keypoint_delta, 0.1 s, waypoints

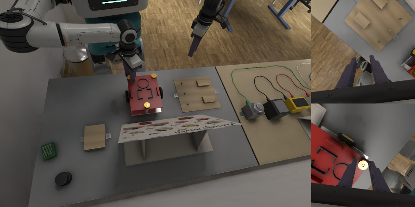R -64 624 471, 0 100 0, -59 0 80, 36. L 247 553 607, 0 100 0, -50 0 -87, 38. Base. Camera 736, 9 88 46, 99 -10 0

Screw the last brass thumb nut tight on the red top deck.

R501500500522500544477500457 L500500499499500501500500501 B500500501
